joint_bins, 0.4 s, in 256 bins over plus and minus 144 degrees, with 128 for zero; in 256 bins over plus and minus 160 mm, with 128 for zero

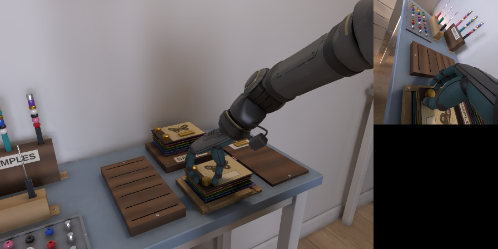R joints 33 17 18 106 39 45 -86, 494 -31 61, 0 0 -100, 72 70 0, 25, tips 13 20 105, 20 58 105, 5 58 105. Torso joints 425. Base. Camera 99 268 399, 77 -50 -40, -55 -84 -2

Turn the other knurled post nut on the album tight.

125 144 131 105 114 155 108 74 128 131 128 128 128 128 128 127 128 128 128 128 128
